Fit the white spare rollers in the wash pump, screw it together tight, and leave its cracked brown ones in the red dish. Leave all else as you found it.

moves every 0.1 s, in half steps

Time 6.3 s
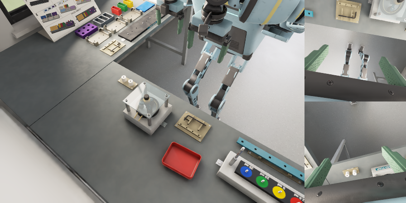C553 R515639461499600500575500434110e462596514 L543619388501600500424500565110e617578373

hold
R500494500e497514490 L500492500e494510494
R500478500498500501500e493532479 L501476502e487524484
R500460500e496532472 L501460502498500501500e483522484
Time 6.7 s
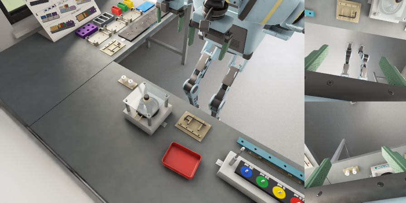C553 R515636461499600499575500434110e461599512 L543615389500600500424500566110e615580371

R500450500e503522471 L500450500e479512491
R501446502e508510473 L501444502e481500499
R501456502e508502482 L501454502500500500500e488490502
R500468500e510500490 L500470500e491492505
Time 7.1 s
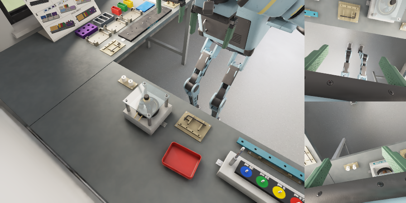C553 R515625461499600499575500434110e462602507 L543604389500600499424500566110e611580371

R499474498e513500495 L499476498e493492504
Re512502501 L498488496502500499500e494498506
R499502498502500499500 L498506496e496512500
R500506500 Le495514498
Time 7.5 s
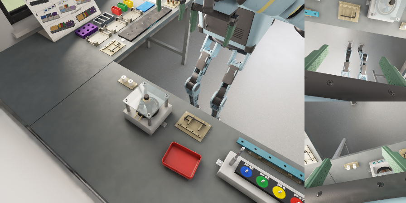C553 R515623461499600500575501434110e465602507 L543603388500600500424500566110e610580371

hold
L501494502500500500500
hold
R495500498500520500460e495480516
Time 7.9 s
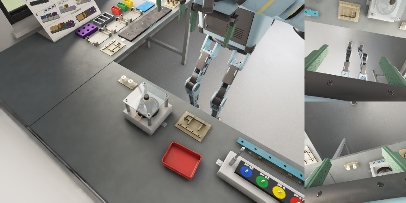C553 R515623461499600500574501432108e465602506 L543602388500600500424500565110e610581371

R485506497500564500460e490442544
R477512499500596500460e492416561
R474512498500608500460e496434552
R474510498499610498460e500470534
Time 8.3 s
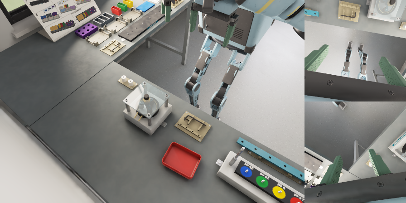C553 R510625460499600500511501401050e463588517 L543602389500600500424500566110e610581371

R473514496499608498461e498494526
R473514496500608500500e498496522
R474512498500608500500e498496522
R476512497500608500500e497500520
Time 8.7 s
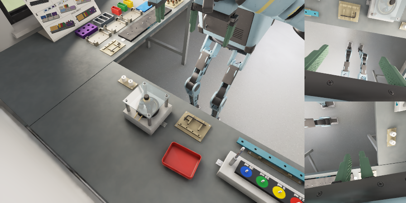C553 R504628460500600500435500424018e463587522 L543602388500600500424500566110e610581371

R474512498500608500500e500498516 L500500500
R473512496500610500500e500498516
R474514498500608500500e500500513
R474514498500608500500e500498513
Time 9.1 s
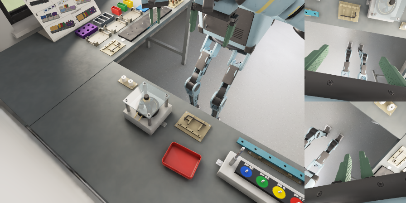C553 R499631459500600500400500497018e462587525 L543602388500600500424500566110e610581371

R474514498500608500500e501498511
R475512495500608500500e499500512
R473512496500608500500e502496508
R474514498503608501500
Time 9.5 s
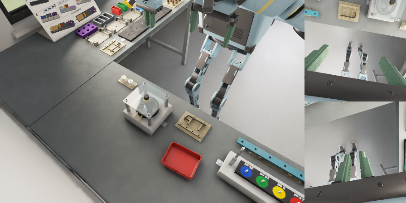C553 R493634459500600500430500572018e462587528 L543602388500600500424500566110e610581371

R474512498500610500500
R474514498500610500500
R474512498500608500500
R476514497500608500500e501496506
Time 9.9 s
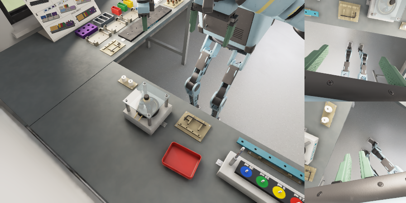C553 R487637458500600500506500600018e462588530 L543602388500600500424500566110e610581371

R474514498502608499500e501494506
R478510498502588499500
R490504499500546500500
hold
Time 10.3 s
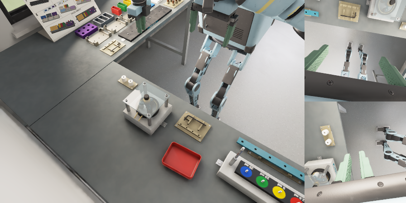C553 R484639458500600500555500584018e462587531 L543602388500600500424500565110e610581371

hold
R500500500
hold
L499500503
L498502508503502501500
L494502514505504502500e498498501
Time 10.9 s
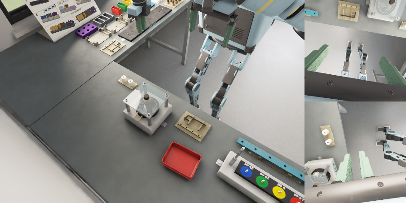C553 R484639458500600500554500584018e462587531 L543602389500600501425500566110e609581371

L493504520508506502500e503492501
L491504525511508503500e507490501
L491504530514508504500e503494501
L489502535516508505500e503494501
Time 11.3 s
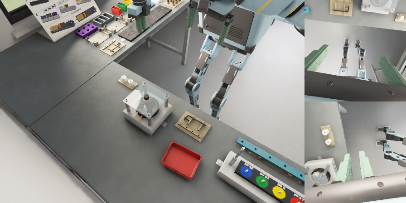C553 R484639458500600500554500584018e462587531 L541603395498600509429492570110e610579372

L486506542519510506500e501490502
L485502549522510506500e504486503
L486500555524508507500e505488502
L487496557527508508500e505488502
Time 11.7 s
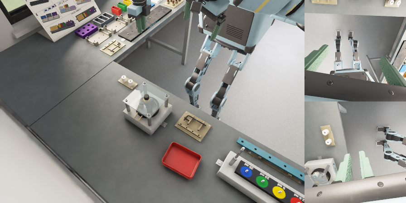C553 R484639458500600500554500584018e462587531 L538604405494597525434478572110e610576372

L487498559530506509500e505488502
L484490563533504510500e506482503
L482490564534502509500e508484502
L480484563537498510500e508484502
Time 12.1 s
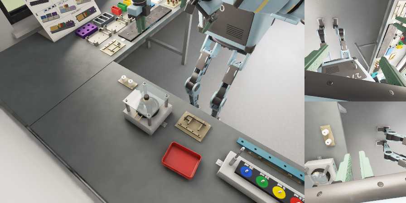C553 R484639458500600500554500584018e462587531 L534602419489587548439456566110e612573373

L476476561539494509500e508484502
L473472555540490510500e508482502
Re500500500 L468470549540484510500e511482503
Re500500500 L463464541541480509500e512480505
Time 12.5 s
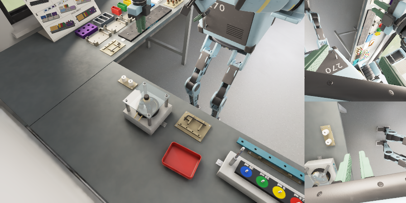C553 R484639458500600500554500584018e462587531 L528596432478568570439435545110e613569374

L456464528541474509500e512480505
L449458516541468508500e514482504
L443458504541462505500e511486503
L438458490543456504500e510490501
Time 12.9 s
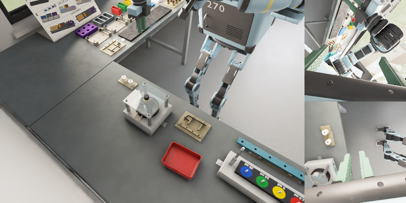C553 R484639458500600500554500584018e462587531 L517588435457543579437423507110e615565375

L436458478546452500500e509494500
L435466464548450497500e505502497
L437472450548448492500e504506495
L439484437548446488500e505512493
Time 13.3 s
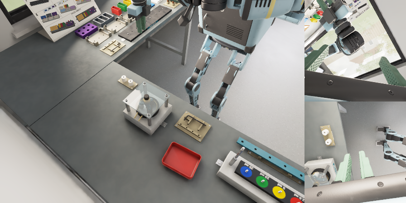C553 R484639458500600500554500584018e462587531 L502580428429518568442431457110e617565375

L443498428548444483500e502516492
L450516420545444478500e502516492
L459528415543444475500e500514496
L466542416538444470500
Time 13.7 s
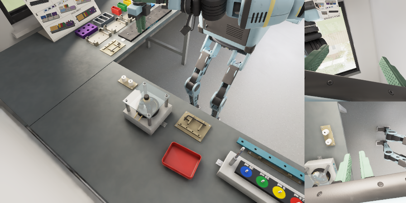C553 R484639458500600500554500584018e462587531 L491583411408512537461461416110e617568373

L476562418534446466500e492512498
L487566425530450463500e489516497
L500578436527454458500e486518496
L512586450525460454500e484514500
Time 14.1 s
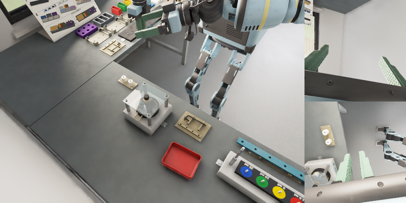C553 R484639458500600500554500584018e462587531 L489598394406534506490491401110e615571373

L521590464524464451500e485510501
L532584478521470450500e481510503
L535578490516478450500e479516502
L532568496511484453500e473516505
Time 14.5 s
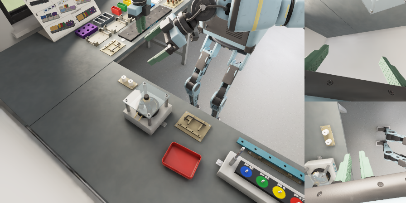C553 R484639458500600500554500584018e462587531 L495616389425566494513506401110e611574373

L528562501509488457500e467522506
L522546502504492461500e466520509
L515540503501494463500e459524513
L511532503498498467500e457528514
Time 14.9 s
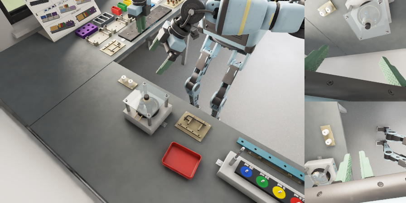C553 R484639458500600500554500584018e462587531 L500627389449586493521505402110e603579375

L509530504497500470500e458528516
L509526504498500471500e461528516
L510520506499500473500e464526517
L514522509502502474500e466526516
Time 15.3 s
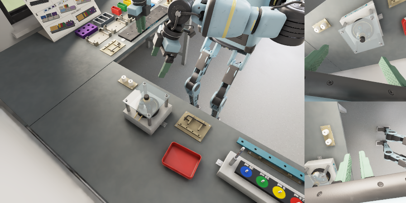C553 R484639458500600500554500584018e462587531 L502633390469595493522499402110e594585378

L515518510503502476500e470522516
L515516510504502478500e476520515
L514514513505502479500e476520515
L513512511504502482500e480518513
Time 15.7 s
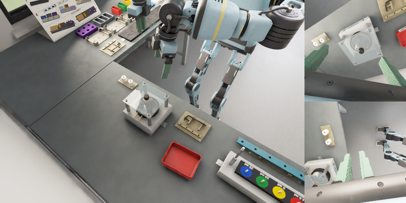C553 R484639458500600500554500584018e462587531 L505637393486599496520499402110e588590382

L513512511503504485500e483516511
L512508509504504486500e485512510
L509506509503502489500e487510509
L507506505501500490500e490510507
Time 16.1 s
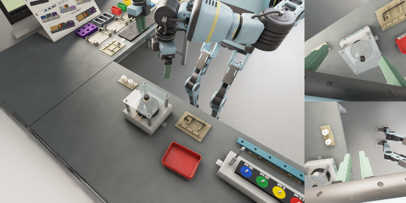C553 R484639458500600500554500584018e462587531 L508639395497600499517500402110e585593384

L505502504501502493500
L504502503
L503500501502500499500
hold
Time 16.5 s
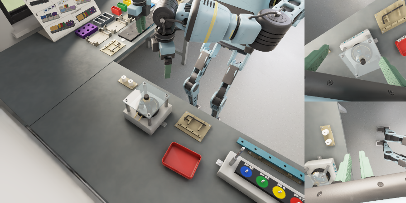C553 R484639458500600500554500584018e462587531 L509639396500600500517500401110e584594384

hold
hold
B503500501
B512500504
